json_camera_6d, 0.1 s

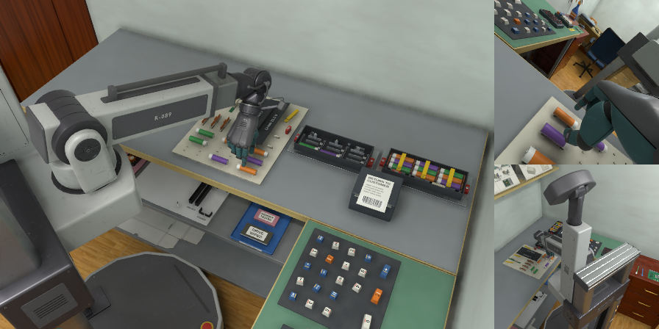R 2 -24 1341, 4 67 74, -42 68 -60, 21, tips 15 20 122, 15 75 123, 6 37 87, -8 31 78, -18 32 70. Base. Camera 1030, -2 -68 -73
{"arm": {"position": [0.002, -0.024, 1.341], "rotation": [0.908, 0.284, -0.307, -0.416, 0.684, -0.599], "gripper": 0.021, "thumb": [0.015, 0.020, 0.122], "index": [0.015, 0.075, 0.123], "middle": [0.006, 0.037, 0.087], "ring": [-0.008, 0.031, 0.078], "little": [-0.018, 0.032, 0.070]}, "base": [0.000, 0.000, 0.000]}

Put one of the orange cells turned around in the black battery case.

{"arm": {"position": [-0.008, -0.022, 1.348], "rotation": [0.888, 0.325, -0.325, -0.459, 0.665, -0.589], "gripper": 0.022, "thumb": [0.015, 0.019, 0.122], "index": [0.014, 0.076, 0.124], "middle": [0.006, 0.036, 0.087], "ring": [-0.008, 0.031, 0.078], "little": [-0.018, 0.033, 0.070]}, "base": [0.000, 0.000, 0.000]}
